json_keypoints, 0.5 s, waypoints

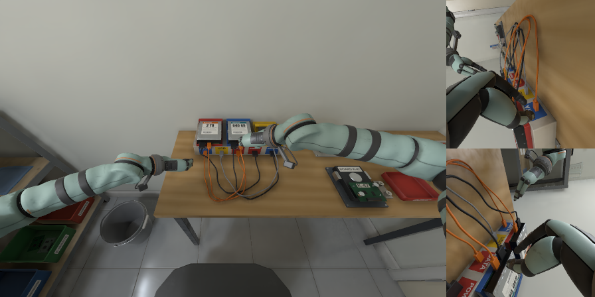R 515 -84 968, 60 0 -80, 6 100 4, 6, tips 13 26 105, 13 52 105, 6 37 62. L 499 140 892, 77 -13 -62, 14 99 -4, 6, tips 13 -26 104, 13 -52 105, 5 -37 63. Base. Head 0 40. Camera 153 1 1349, 67 0 -74, 0 -100 0
{"right": {"points": [443.6, -84.3, 1064.7, 514.5, -97.3, 967.8, 515.9, -71.7, 968.9], "thumb": [12.9, 26.2, 104.5], "index": [12.8, 52.2, 105.4], "middle": [5.7, 36.6, 62.4]}, "left": {"points": [406.9, 156.1, 967.2, 501.0, 153.1, 891.7, 497.4, 127.4, 892.7], "thumb": [12.9, -26.1, 104.5], "index": [13.1, -52.4, 105.3], "middle": [5.3, -37.0, 62.9]}, "base": [0.0, 0.0, 0.000], "head": [-0.001, 0.691]}

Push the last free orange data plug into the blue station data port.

{"right": {"points": [443.6, -84.4, 1064.6, 514.5, -97.3, 967.8, 515.9, -72.0, 968.8], "thumb": [13.0, 26.2, 104.6], "index": [13.2, 52.5, 105.6], "middle": [5.7, 36.9, 61.9]}, "left": {"points": [406.1, 170.6, 1026.2, 500.1, 167.7, 950.5, 496.4, 141.7, 951.6], "thumb": [12.8, -26.3, 104.5], "index": [13.2, -52.9, 105.4], "middle": [5.3, -36.8, 63.4]}}
